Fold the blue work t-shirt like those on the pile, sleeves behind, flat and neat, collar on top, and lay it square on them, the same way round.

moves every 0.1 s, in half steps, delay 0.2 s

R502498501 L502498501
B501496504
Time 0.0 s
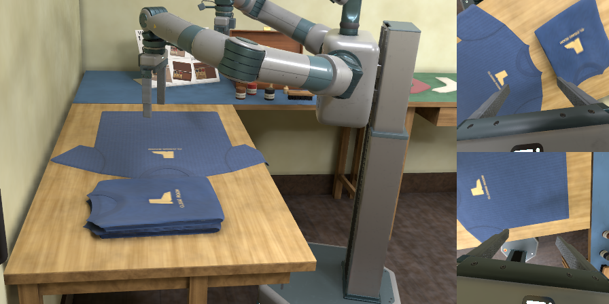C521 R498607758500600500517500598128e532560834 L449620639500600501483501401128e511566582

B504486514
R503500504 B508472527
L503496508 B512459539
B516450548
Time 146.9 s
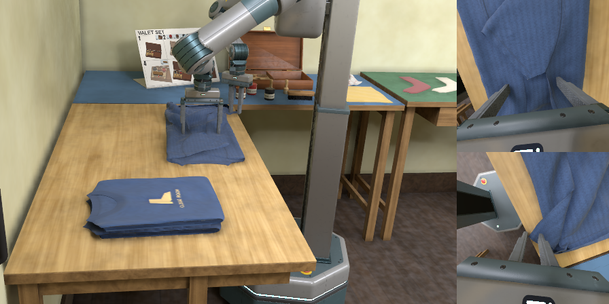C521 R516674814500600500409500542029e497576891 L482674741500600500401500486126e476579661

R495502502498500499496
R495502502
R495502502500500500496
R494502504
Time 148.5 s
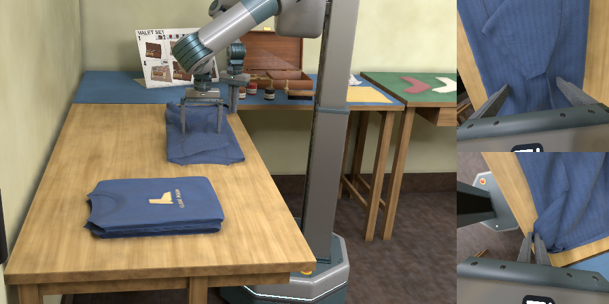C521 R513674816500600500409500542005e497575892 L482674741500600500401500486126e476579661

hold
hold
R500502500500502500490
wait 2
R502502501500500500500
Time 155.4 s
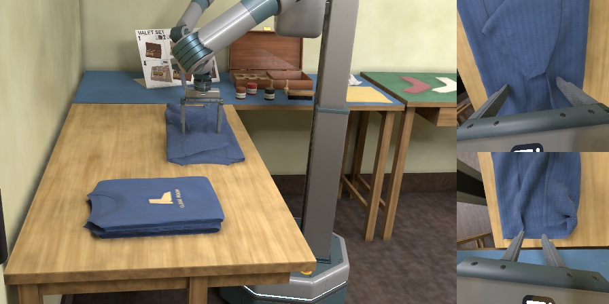C521 R469659827523597491403524510047e487547895 L482674741500600500401500486126e476579661

R490528447507472528500
R492548455507474523500e471534444
R496560470505482518500e480540453
R497562483
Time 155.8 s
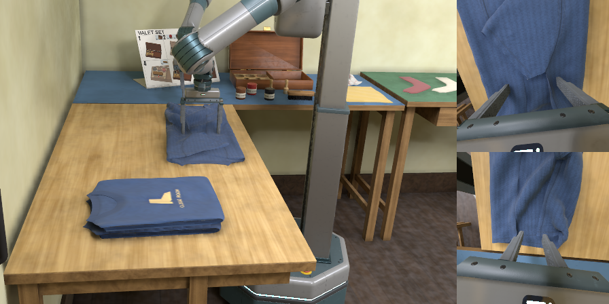C521 R467661818507600497400507494050e482548888 L482674741500600500401500486126e476579661

R500552496
R501542498
R502524501
R503512499
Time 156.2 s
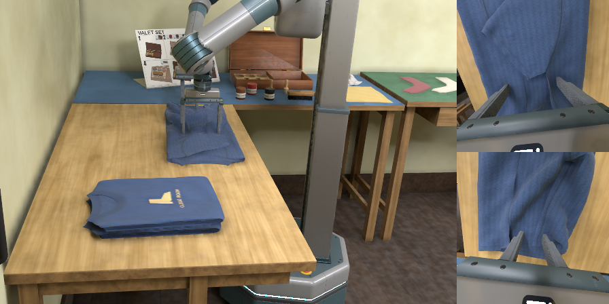C521 R466671814500600500401500486050e480554882 L482674741500600500401500486126e476579661

hold
hold
hold
R501504503
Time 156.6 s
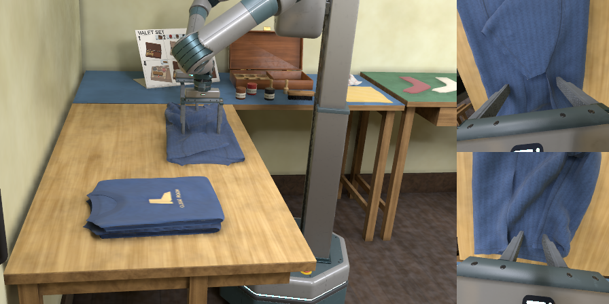C521 R466673814499600500401499486050e480556882 L482674741500600500401500486126e476579661

R502504505
R500504509
R500502513501500498500
R498502519
R498502523
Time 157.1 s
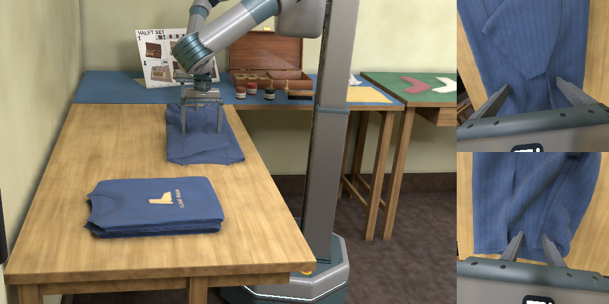C521 R466673815499600499401499486050e481556882 L482674741500600500401500486126e476579661

R499504526
R499504526
R499502526
R499502526
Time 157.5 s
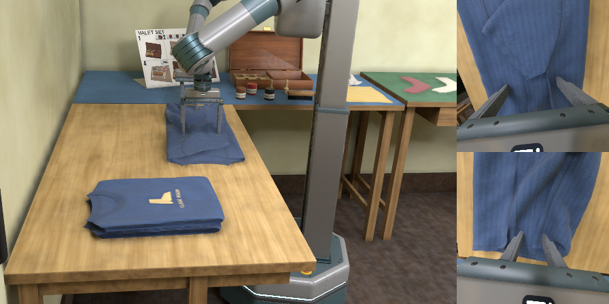C521 R465673817499600499401499486050e481555884 L482674741500600500401500486126e476579661

R498502528
R498502528
R499502526
R499502522
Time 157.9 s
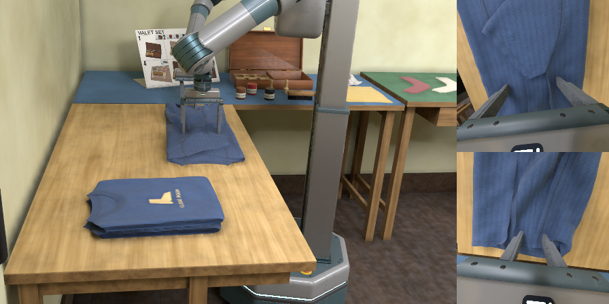C521 R465673821500600499401499486050e483554886 L482674741500600500401500486126e476579661

R501502518
R500502515
hold
hold
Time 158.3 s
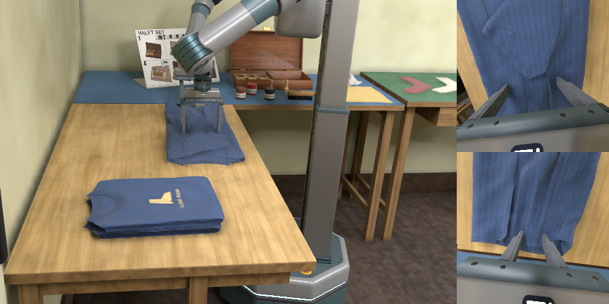C521 R464673824500600499401499486050e484554888 L482674741500600500401500486126e476579661

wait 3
R502494505
R502486505
R502472505
R501460503500502500497
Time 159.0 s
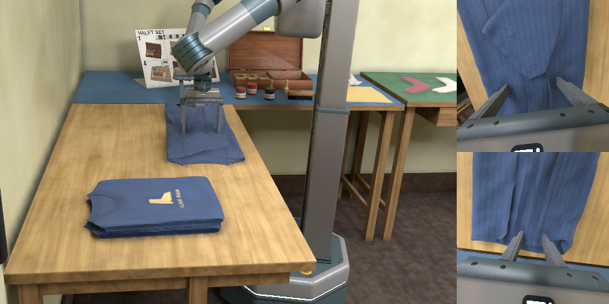C521 R464673824500600499401500486050e484553889 L482674741500600500401500486126e476579661

R499446502500508500500
R499438502500512500500e499458513
R495438502500516500500
R493444501500518500500
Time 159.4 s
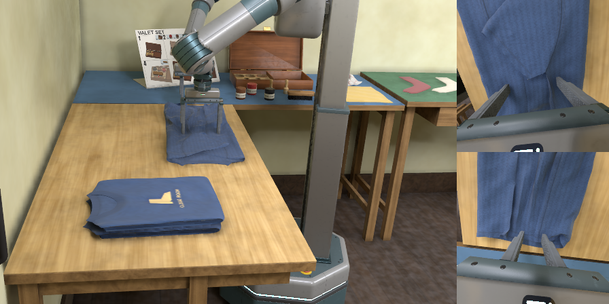C521 R464668825500600500401500487047e484550891 L482674741500600500401500486126e476579661

R493456501501516498500
R496466500501512498500
R497478501500508500500
hold
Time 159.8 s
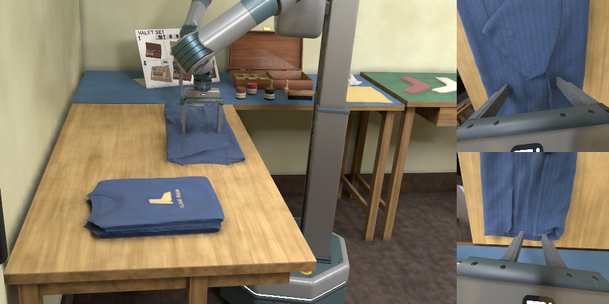C521 R463659825500600500400500496047e485544893 L482674741500600500401500486126e476579661

R500496500500502500500
hold
hold
hold
